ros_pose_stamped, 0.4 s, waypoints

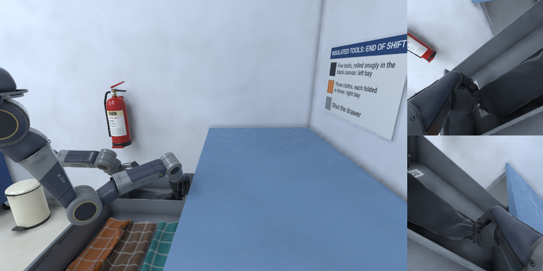R 575 -252 740, 0 0 -100, 86 51 0, 0, tips 14 39 125, 22 50 126, 5 49 125, -13 47 122, -28 49 110. L 470 -52 751, 1 -1 -100, -86 -51 0, 0, tips 19 -44 122, 22 -58 126, 5 -47 126, -12 -47 121, -27 -49 110. Base. Camera -21 -868 1282, 76 58 -30, 60 -80 -4
right_pose: {position: {x: 0.5745, y: -0.2518, z: 0.7397}, orientation: {x: 0.495, y: 0.869, z: -0.002, w: 0.001}}
right_gripper: {position: 0.0000}
right_thumb: {thumb_x: 0.0142, thumb_y: 0.0387, thumb_z: 0.1250}
right_index: {index_x: 0.0221, index_y: 0.0502, index_z: 0.1256}
right_middle: {middle_x: 0.0050, middle_y: 0.0486, middle_z: 0.1255}
right_ring: {ring_x: -0.0127, ring_y: 0.0469, ring_z: 0.1217}
right_little: {little_x: -0.0277, little_y: 0.0493, little_z: 0.1096}
left_pose: {position: {x: 0.4701, y: -0.0516, z: 0.7511}, orientation: {x: 0.869, y: -0.495, z: 0.008, w: 0.004}}
left_gripper: {position: 0.0000}
left_thumb: {thumb_x: 0.0194, thumb_y: -0.0444, thumb_z: 0.1219}
left_index: {index_x: 0.0224, index_y: -0.0576, index_z: 0.1256}
left_middle: {middle_x: 0.0054, middle_y: -0.0473, middle_z: 0.1256}
left_ring: {ring_x: -0.0122, ring_y: -0.0470, ring_z: 0.1212}
left_little: {little_x: -0.0272, little_y: -0.0493, little_z: 0.1095}
base: {forward: 0.0000, left: 0.0000, turn_left: 0.000}

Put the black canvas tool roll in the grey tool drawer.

right_pose: {position: {x: 0.5864, y: -0.2453, z: 0.7325}, orientation: {x: 0.495, y: 0.869, z: -0.001, w: 0.002}}
right_gripper: {position: 0.0003}
right_thumb: {thumb_x: 0.0193, thumb_y: 0.0726, thumb_z: 0.1085}
right_index: {index_x: 0.0185, index_y: 0.0300, index_z: 0.1164}
right_middle: {middle_x: 0.0048, middle_y: 0.0399, middle_z: 0.1202}
right_ring: {ring_x: -0.0127, ring_y: 0.0468, ring_z: 0.1217}
right_little: {little_x: -0.0278, little_y: 0.0493, little_z: 0.1096}
left_pose: {position: {x: 0.4811, y: -0.0440, z: 0.7412}, orientation: {x: 0.869, y: -0.494, z: 0.009, w: 0.004}}
left_thumb: {thumb_x: 0.0185, thumb_y: -0.0664, thumb_z: 0.1107}
left_index: {index_x: 0.0197, index_y: -0.0409, index_z: 0.1187}
left_middle: {middle_x: 0.0052, middle_y: -0.0384, middle_z: 0.1210}
left_little: {little_x: -0.0272, little_y: -0.0492, little_z: 0.1095}
base: {forward: -0.0001, left: -0.0001, turn_left: 0.000}
